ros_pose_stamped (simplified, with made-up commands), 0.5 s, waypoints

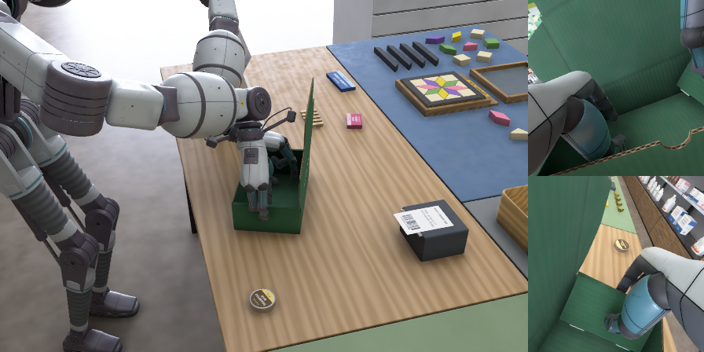R 722 -294 67, 13 3 -99, -1 -100 -3, 17, tips 21 31 153, 23 84 154, 9 54 85. L 738 -106 26, 38 -14 -91, -92 -12 -37, 16, tips 23 -34 149, 22 -88 155, 9 -54 93. Base. Camera 916 -1383 941, -14 80 -58, 99 15 -4
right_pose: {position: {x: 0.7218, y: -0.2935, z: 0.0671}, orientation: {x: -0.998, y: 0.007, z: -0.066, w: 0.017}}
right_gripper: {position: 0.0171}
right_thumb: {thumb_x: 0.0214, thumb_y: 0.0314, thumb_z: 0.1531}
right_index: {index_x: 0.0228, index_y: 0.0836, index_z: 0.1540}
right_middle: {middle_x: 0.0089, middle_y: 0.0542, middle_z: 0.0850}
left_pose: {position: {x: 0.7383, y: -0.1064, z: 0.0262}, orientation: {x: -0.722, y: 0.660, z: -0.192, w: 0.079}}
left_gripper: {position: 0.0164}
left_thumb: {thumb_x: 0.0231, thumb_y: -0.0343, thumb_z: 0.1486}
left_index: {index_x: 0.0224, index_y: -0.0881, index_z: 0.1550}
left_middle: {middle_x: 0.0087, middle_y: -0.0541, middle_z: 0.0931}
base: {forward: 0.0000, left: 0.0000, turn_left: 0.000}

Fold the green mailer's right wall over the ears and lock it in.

right_pose: {position: {x: 0.7248, y: -0.2949, z: 0.0612}, orientation: {x: -0.997, y: 0.012, z: -0.067, w: -0.032}}
right_gripper: {position: 0.0005}
right_thumb: {thumb_x: 0.0213, thumb_y: 0.0372, thumb_z: 0.1519}
right_index: {index_x: 0.0228, index_y: 0.0800, index_z: 0.1532}
right_middle: {middle_x: 0.0089, middle_y: 0.0543, middle_z: 0.0878}
left_pose: {position: {x: 0.7364, y: -0.1076, z: 0.0121}, orientation: {x: -0.722, y: 0.660, z: -0.191, w: 0.078}}
left_gripper: {position: 0.0444}
left_thumb: {thumb_x: 0.0218, thumb_y: -0.0059, thumb_z: 0.1540}
left_index: {index_x: 0.0223, index_y: -0.0882, index_z: 0.1549}
left_middle: {middle_x: 0.0087, middle_y: -0.0543, middle_z: 0.0937}
base: {forward: 0.0000, left: 0.0001, turn_left: 0.000}
